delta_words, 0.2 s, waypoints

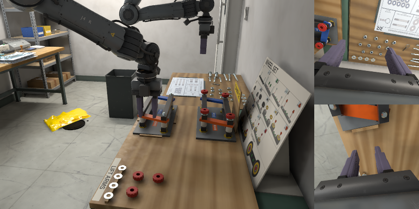R -36 355 782, 0 100 0, 99 0 -17, 38. L 227 217 1239, 0 100 0, 19 0 98, 94. Base. Camera 1267, 0 38 92, 100 1 0

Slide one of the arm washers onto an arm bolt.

R left 40 down 20 near 80 cw 1 L right 0 tipaway 0 B500500500
